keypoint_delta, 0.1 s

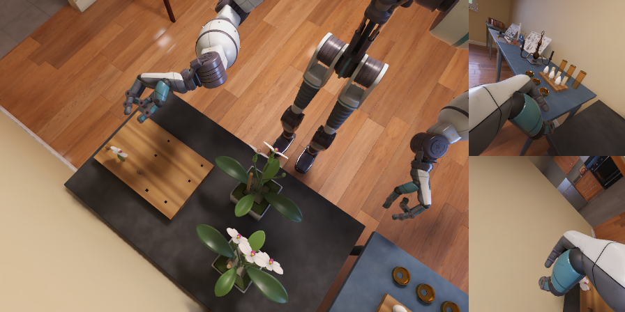R -283 733 378, -51 17 -85, -86 2 52, 12, tips 22 35 153, 23 81 154, 8 54 93. L 561 1014 139, -66 62 -44, -55 1 84, 12, tips 21 -35 153, 23 -81 155, 9 -54 93. Base. Camera 1147, 0 95 32, 100 0 0

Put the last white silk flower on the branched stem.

R484549502499505501492505508t500500500i500500500m500500500 L500500500502500496497500503t500500500i500500500m500500500 B500500500
